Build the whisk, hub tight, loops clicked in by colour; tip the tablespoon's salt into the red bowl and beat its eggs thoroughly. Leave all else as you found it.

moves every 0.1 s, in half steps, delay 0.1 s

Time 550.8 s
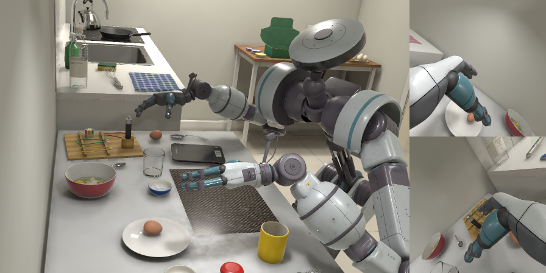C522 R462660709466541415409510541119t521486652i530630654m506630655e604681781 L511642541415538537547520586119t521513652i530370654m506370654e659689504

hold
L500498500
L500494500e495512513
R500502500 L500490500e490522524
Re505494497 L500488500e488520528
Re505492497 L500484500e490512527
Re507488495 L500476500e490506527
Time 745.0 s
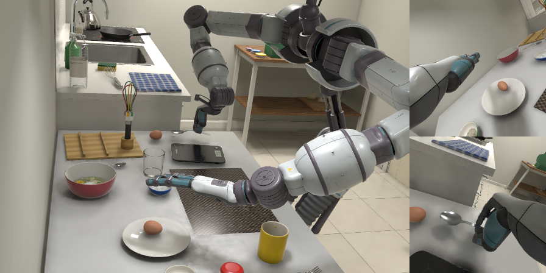C522 R508688740476597496486501599000t524544633i528567635m509555581e499575801 L506663523453588511586548481035t573372592i538323619m506310625e649572517

R500506503
hold
hold
hold
hold
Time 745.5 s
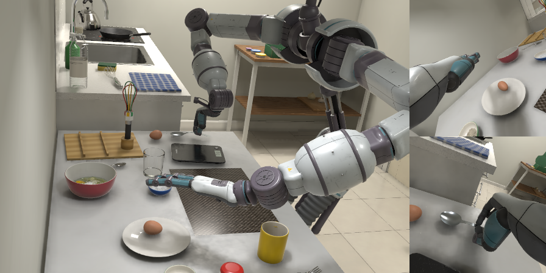C522 R509690741477597497486500599000t524544633i528567635m509555581e501578803 L506663523454588511586548481035t573372592i538323619m506310625e649572517

hold
hold
hold
hold
hold
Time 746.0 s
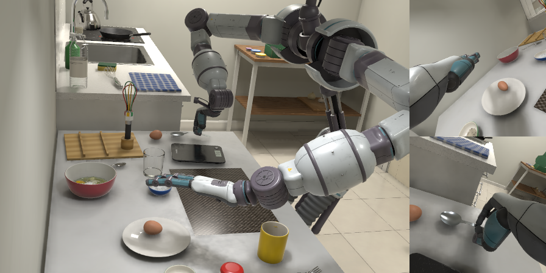C522 R509690741477597497486500599000t524544633i528567635m509555581e501578803 L506663523454588511586548481035t573372592i538323619m506310625e649572517

hold
hold
hold
hold
hold
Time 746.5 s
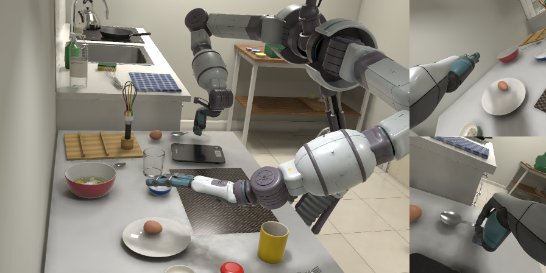C522 R509690741477597497486500599000t524544633i528567635m509555581e501578803 L506663523454588511586548481035t573372592i538323619m506310625e649572517

hold
hold
hold
hold
hold
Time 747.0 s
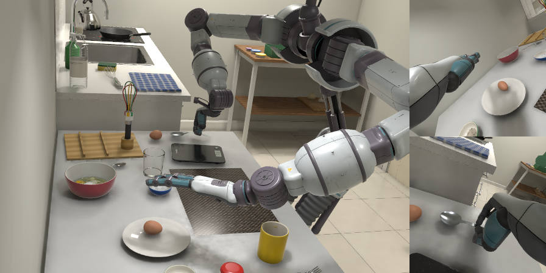C522 R509690741477597497486500599000t524544633i528567635m509555581e501578803 L506663523454588511586548481035t573372592i538323619m506310625e649572517

hold
hold
hold
hold
hold
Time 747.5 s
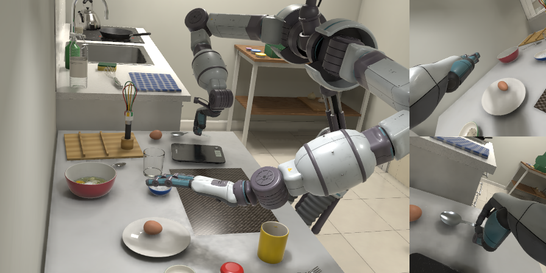C522 R509690741477597497486500599000t524544633i528567635m509555581e501578803 L506663523454588511586548481035t573372592i538323619m506310625e649572517

hold
hold
hold
hold
hold
